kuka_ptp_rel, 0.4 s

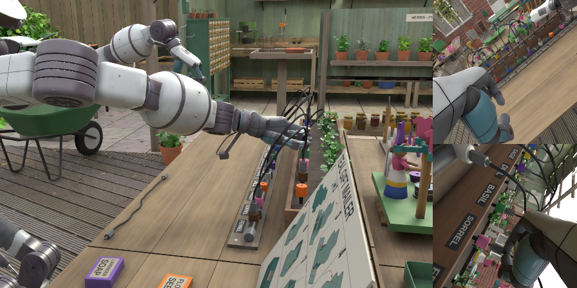R joints 135 12 -116 80 7 -49 28, 1029 94 174, 90 -40 -20, 41 91 0, 0, tips 24 44 133, 27 69 136, 9 54 93. L joints 149 103 -94 117 91 -73 6, 553 571 235, -1 0 -100, -99 17 1, 9, tips 24 -37 133, 26 -80 135, 9 -54 93. Torso joints 289. Base. Camera 1052 -1026 499, -23 93 -28, 97 23 -1

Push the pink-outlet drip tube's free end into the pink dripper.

R: GRIP(0.3)
R: SET_thumb({thumb_x -0.2, thumb_y 4.8, thumb_z 0.3})
R: SET_index({index_x 0.4, index_y -1.8, index_z -0.3})
